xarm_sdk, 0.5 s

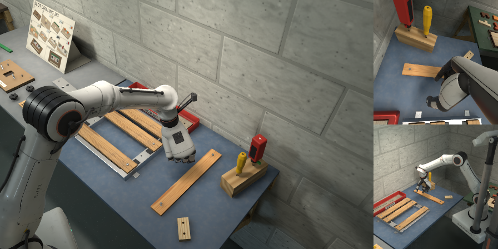R 678 186 948, 24 38 -90, -8 -91 -40, 36, tips 22 26 177, 21 106 178, 9 61 105, -14 57 94, -30 55 84. Base. Camera 251 -463 1875, 39 59 -71, 84 -54 2
arm.set_servo_cartesian([677.6, 186.3, 947.6, -155.8, -10.7, -9.7])
arm.set_gripper_position(226)
arm.move_thumb(21.6, 26.3, 176.6)
arm.move_index(21.2, 106.3, 177.9)
arm.move_middle(9.1, 61.3, 105.4)
arm.move_ring(-13.8, 56.8, 93.8)
arm.move_little(-30.2, 55.4, 84.5)
base.move(0.0, 0.0, 0.0)

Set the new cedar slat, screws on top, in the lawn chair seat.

arm.set_servo_cartesian([649.9, 110.4, 923.1, -178.9, -0.7, 14.9])
arm.set_gripper_position(230)
arm.move_thumb(20.7, 26.4, 176.6)
arm.move_index(21.1, 105.4, 177.9)
arm.move_middle(9.1, 61.5, 104.8)
arm.move_ring(-13.9, 56.9, 93.0)
arm.move_little(-29.9, 55.5, 84.5)
